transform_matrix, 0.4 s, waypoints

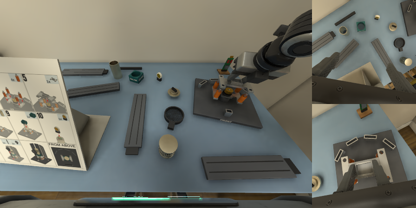R 439 -304 125, 51 -14 -85, -27 -96 0, 38. L 464 197 361, 18 -18 -97, -71 -70 0, 110. Base. Head 0 50. Camera 117 0 363, 64 0 -77, 0 -100 0
right matrix: 0.814 -0.273 0.513 0.439 -0.234 -0.962 -0.141 -0.304 0.532 -0.005 -0.847 0.125; gripper: 0.038
left matrix: 0.679 -0.710 0.184 0.464 -0.687 -0.704 -0.181 0.197 0.258 -0.004 -0.966 0.361; gripper: 0.110
base: 0.000 0.000 0.000
head: 0.001 0.872

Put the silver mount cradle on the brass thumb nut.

right matrix: 0.809 -0.273 0.521 0.439 -0.234 -0.962 -0.141 -0.303 0.539 -0.008 -0.842 0.123; gripper: 0.033
left matrix: 0.679 -0.711 0.185 0.464 -0.687 -0.704 -0.181 0.197 0.258 -0.004 -0.966 0.361
